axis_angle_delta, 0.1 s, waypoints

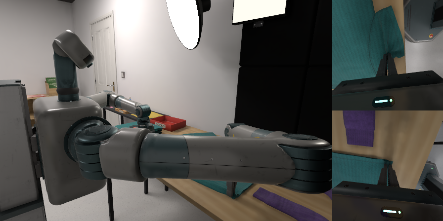R 562 -295 14, 0 1 -100, -100 -7 -1, 5. L 454 225 14, -1 0 -100, -100 -7 0, 4. Base. Camera -56 -675 512, 58 78 -22, 80 -60 0

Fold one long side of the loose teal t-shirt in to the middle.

right position: 0.3 0.0 0.3; rotation: -0.03 0.59 0.81 0.3; gripper: 0.7
left position: 0.7 0.0 1.3; rotation: -0.35 -0.90 -0.27 0.5; gripper: 0.5
